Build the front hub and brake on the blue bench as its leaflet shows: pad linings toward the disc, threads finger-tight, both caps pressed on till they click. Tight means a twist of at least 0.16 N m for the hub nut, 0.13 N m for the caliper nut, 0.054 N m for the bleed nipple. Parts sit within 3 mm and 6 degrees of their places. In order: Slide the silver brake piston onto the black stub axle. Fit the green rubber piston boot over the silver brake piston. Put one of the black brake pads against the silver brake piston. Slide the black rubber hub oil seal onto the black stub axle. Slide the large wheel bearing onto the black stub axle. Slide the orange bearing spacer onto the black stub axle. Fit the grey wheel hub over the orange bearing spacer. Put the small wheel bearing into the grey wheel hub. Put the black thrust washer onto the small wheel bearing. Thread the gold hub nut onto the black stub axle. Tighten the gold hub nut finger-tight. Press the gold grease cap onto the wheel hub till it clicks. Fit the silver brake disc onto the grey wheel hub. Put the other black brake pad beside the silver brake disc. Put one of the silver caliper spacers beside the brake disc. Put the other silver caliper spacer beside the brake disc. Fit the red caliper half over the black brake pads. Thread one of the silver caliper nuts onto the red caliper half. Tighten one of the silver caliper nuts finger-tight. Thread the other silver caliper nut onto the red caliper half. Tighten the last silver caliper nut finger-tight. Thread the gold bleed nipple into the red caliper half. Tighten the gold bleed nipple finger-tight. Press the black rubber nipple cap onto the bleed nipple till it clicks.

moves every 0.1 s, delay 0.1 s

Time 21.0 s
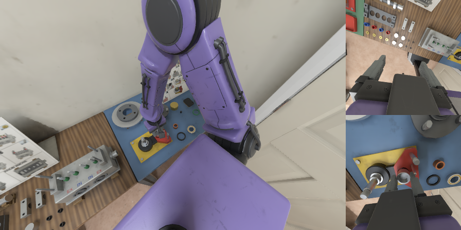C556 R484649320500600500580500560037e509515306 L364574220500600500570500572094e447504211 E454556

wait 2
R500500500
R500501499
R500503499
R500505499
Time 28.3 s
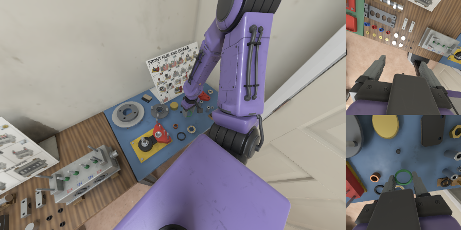C556 R526650351501600500581499559047e538515324 L364574220500600500570500572094e447504211 E454556

R449480461
R449480461
R449480461
R448480461
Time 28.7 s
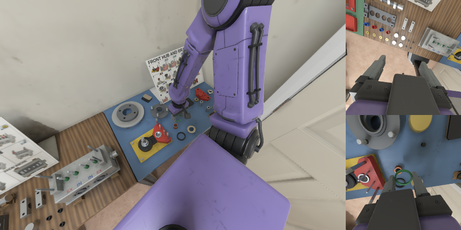C556 R509643338501600501581499559047e528510313 L364574220500600500570500572094e447504211 E454556

R448483461
R448486461
R454497466
R464511473
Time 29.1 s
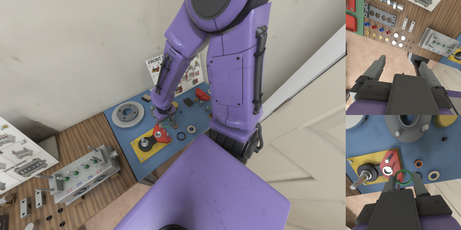C556 R492638326501600501581499559047e521508302 L364574220500600500570500572094e446504211 E454556

R477524483
R488532492
R495533498
R499530500
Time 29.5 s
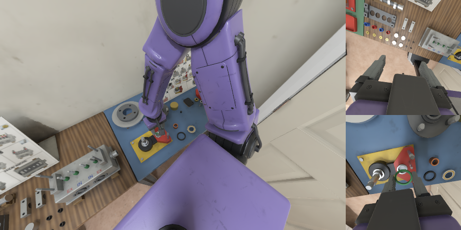C556 R485645320501600500581499559047e511513304 L364574220500600500570500572094e447504211 E454556

R500522500
hold
hold
hold
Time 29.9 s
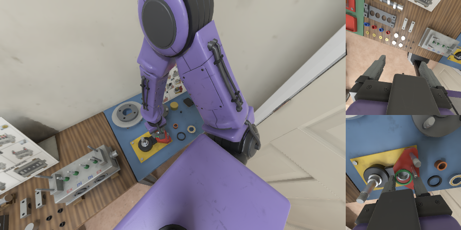C556 R485652320500600500581500559047e506517307 L364574220500600500570500572094e447504211 E454556

R500500500
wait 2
R500501499
R500502499
R500504499
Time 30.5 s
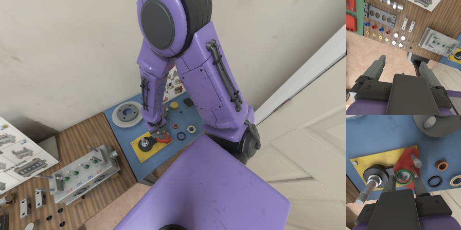C556 R484652320500600500581500559047e506517307 L364574220500600500570500572094e447504211 E454556

R500505500
R500506500
R500506500
R500505500
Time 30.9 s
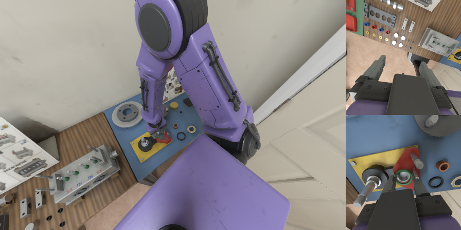C556 R484654320500600500581500559047e505519308 L364574220500600500570500572094e447504211 E454556

R500505500
hold
hold
hold
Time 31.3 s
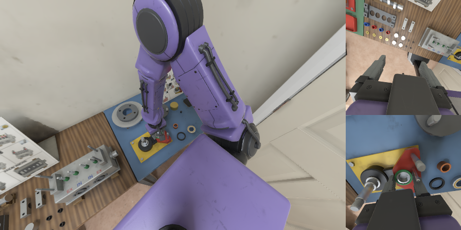C556 R484656320500600500581500559047e504520308 L364574220500600500570500572094e447504211 E454556

hold
R500500500500500500514
R500500500500500500508
hold
hold
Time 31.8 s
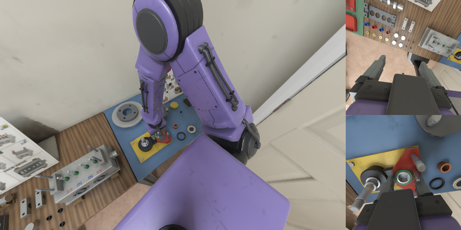C556 R484656320500600500581500559055e504520308 L364574220500600500570500572094e447504211 E454556

R500494500
R500483500
R500470500
R500460500
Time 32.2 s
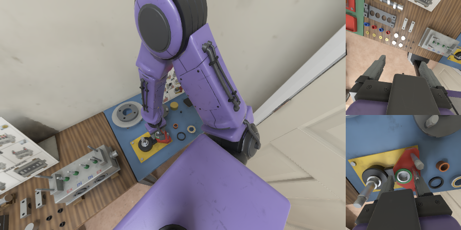C556 R484651320500600500581500559055e507516306 L364574220500600500570500572094e447504211 E454556

R499455503500503500500
R497452509500508500500
R492460522500516500500
R486473539500523500500
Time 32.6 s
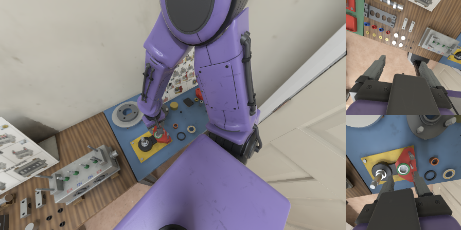C556 R483636322500600500585500553055e518508300 L364574220500600500570500572094e446504211 E454556

R480489554500528500500
R477502563500529500500
R477511565500530500500
R477516565500530500500
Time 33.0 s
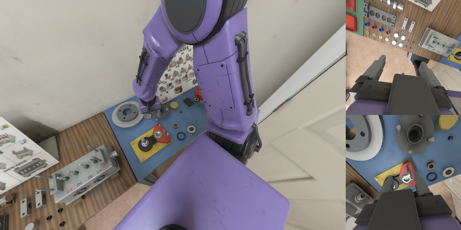C556 R477634341500600500597500524055e513512306 L364574220500600500570500572094e447504211 E454556

R478518564500530500529
R477519564501530500500
R477519564501530500500
R477519564501530500500
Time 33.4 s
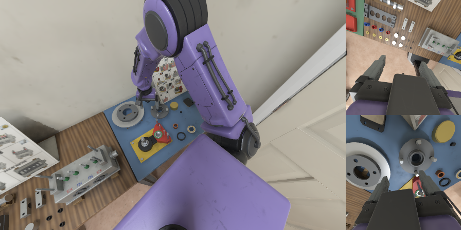C556 R469640362501600499599499489084e504524316 L364574220500600500570500572094e447504211 E454556

R477519563501530501500
R477519563501530501500
R477520562501530501500
R478521561501529500500
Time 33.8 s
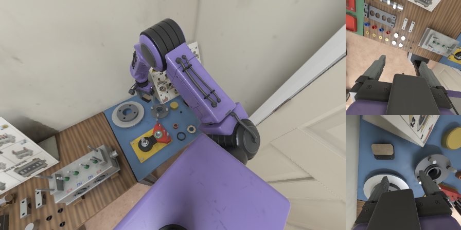C556 R461646382500600499590499457084e498541327 L364574220500600500570500572094e447504211 E454556

R481521552501524500500
R486519539501515500500
R492515524501508501500
R496509512
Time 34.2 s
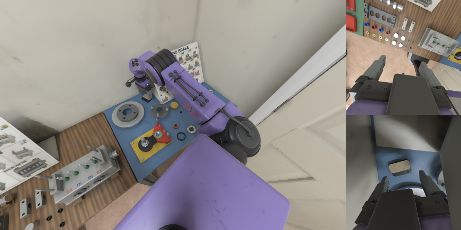C556 R456653397501600499579499438084e498560334 L364574220500600500570500572094e447504210 E454556

hold
hold
hold
hold
R500508500500497500500
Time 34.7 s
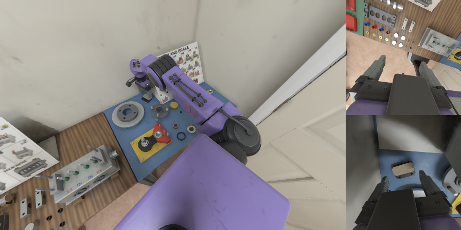C556 R456654398500600500578500437084e498562335 L364574220500600500570500572094e447504211 E454556

R501517499500495500500
R501525499500495500500
R501528499
R500524500
